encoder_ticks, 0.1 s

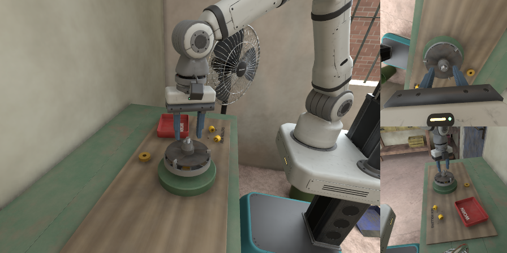R joints -36 25 94 0 61 -79, 502 322 151, 1 1 -100, 91 42 1, 46. Torso joints 397. Camera 416 734 413, 17 -85 -50, -98 -22 3
1639,2328,3112,2052,2746,1152,46,397

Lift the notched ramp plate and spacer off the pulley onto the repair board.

1638,2340,3124,2049,2726,1148,46,397
